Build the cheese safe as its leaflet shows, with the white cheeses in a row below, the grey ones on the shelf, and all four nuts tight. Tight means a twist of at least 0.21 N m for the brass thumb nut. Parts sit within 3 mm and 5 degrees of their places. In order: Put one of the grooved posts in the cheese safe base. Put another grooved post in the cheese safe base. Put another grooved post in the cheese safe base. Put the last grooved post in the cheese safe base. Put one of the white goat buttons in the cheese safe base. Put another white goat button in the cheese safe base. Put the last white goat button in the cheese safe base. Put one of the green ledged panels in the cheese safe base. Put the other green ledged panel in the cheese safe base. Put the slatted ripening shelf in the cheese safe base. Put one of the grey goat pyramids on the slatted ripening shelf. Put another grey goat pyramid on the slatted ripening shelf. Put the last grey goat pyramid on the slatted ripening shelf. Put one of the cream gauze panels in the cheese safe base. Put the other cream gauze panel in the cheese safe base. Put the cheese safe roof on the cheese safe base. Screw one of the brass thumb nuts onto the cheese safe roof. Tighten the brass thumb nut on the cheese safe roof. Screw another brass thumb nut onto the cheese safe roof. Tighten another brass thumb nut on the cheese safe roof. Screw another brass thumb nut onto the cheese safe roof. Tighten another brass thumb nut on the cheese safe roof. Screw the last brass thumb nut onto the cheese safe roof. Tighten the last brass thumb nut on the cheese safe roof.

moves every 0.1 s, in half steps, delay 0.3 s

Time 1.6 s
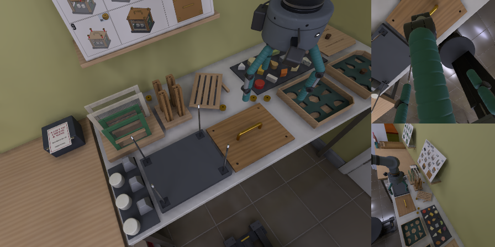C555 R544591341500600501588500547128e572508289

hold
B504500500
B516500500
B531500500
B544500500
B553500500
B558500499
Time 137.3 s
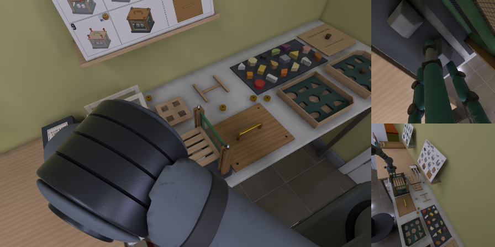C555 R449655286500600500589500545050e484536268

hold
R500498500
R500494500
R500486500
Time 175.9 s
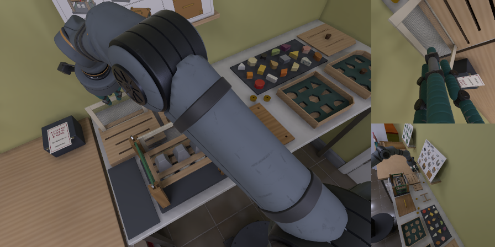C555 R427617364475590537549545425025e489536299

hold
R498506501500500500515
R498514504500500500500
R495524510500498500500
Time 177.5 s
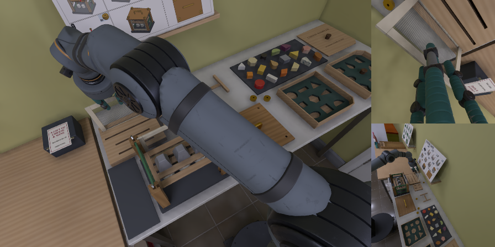C555 R424625367481592534544539420040e483546305

hold
hold
hold
hold
R501496502
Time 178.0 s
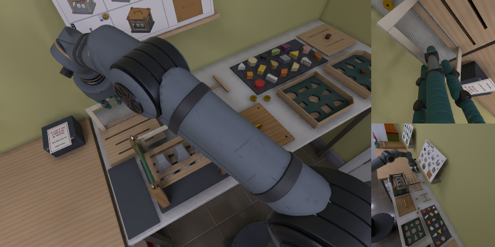C555 R424625367481592534544539420025e483547305

R501494502500500500495
R502492499
R501490497
R501488494
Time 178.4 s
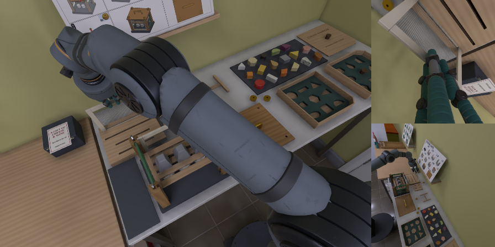C555 R424625366481592534544539419018e484546305

R503490493499500498500
R504492495
R502496496499500498500
hold
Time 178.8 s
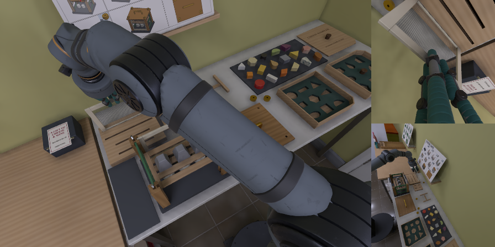C555 R425623366481592534544539419017e484545304

hold
R500500500
hold
R500500500501500502504
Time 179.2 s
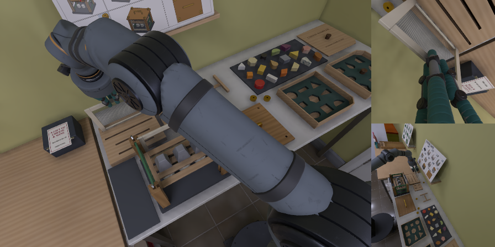C555 R425622365482593533545537419016e484544304

R503498498500500500500
R503496493
R507494488497500499500
R510494482494500499500
R510494479493498497500
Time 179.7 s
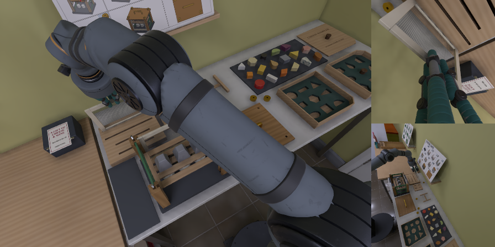C555 R426622364482593532545537418016e484544304

R512496478494500494500
R510494482495500496500
R507490486496500498500
R506488491
